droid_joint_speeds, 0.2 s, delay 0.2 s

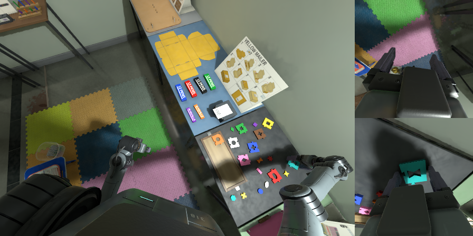R joints 29 33 45 34 0 -77 -34, 397 -723 21, 0 0 -100, -33 -94 0, 75. L joints -41 -3 3 132 -6 -90 1, 200 250 59, 0 0 -100, 0 -100 0, 94. Torso joints 489. Base. Camera 210 15 833, 30 9 -95, 29 -96 0

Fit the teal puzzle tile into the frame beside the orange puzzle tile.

[-0.01, -0.01, 0.01, 0.02, 0.00, -0.01, 0.00, 0.41, 0.00, 0.00, 0.00, 0.00, 0.00, 0.00, 0.00, 0.00, 0.000, 0.000, 0.000, 0.00]
